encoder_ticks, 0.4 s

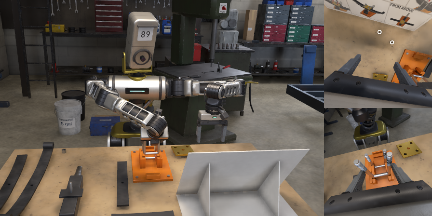R joints 97 -15 -113 37 -29 115 -129, 375 66 146, -76 -5 -65, -6 100 0, 75. L joints 109 60 -96 99 -79 99 -138, 442 310 182, 0 0 -100, 6 -100 0, 94. Torso joints 389. Base. Camera 1590 1 720, -94 8 -33, 7 100 3
3153,1876,757,2469,1723,3359,577,75,3283,2735,959,3169,1144,3171,477,94,389,0,0,2048

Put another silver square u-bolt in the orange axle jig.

3130,1872,750,2460,1709,3354,567,65,3283,2736,959,3170,1144,3171,478,94,389,0,0,2048
